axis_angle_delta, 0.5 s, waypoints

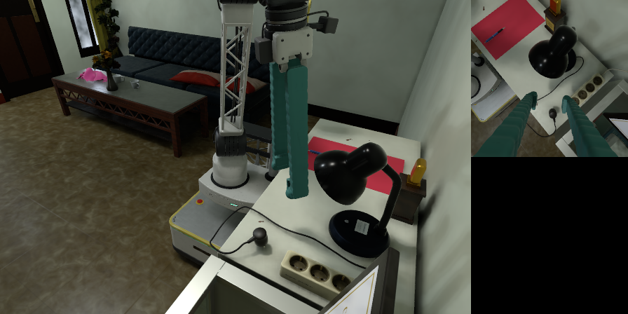R 585 468 211, -14 9 -99, 74 67 -4, 74. Camera 1080 610 581, -73 -41 -55, -50 86 2

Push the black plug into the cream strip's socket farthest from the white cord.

position: 6.7 -3.9 -9.4; rotation: 0.15 0.01 0.99 20.1; gripper: 7.1
